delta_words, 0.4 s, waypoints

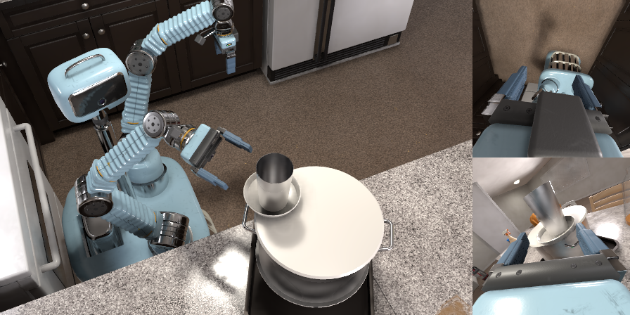R -33 1002 713, 81 -1 -59, -55 32 -77, 94. L -74 1263 1342, 0 100 0, 37 0 -93, 94. Camera 2223, -2 81 59, 100 3 0

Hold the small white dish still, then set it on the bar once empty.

R right 1 down 16 near 4 tipaway 24 ccw 3 tipright 15 close 40 L right 0 tipaway 0
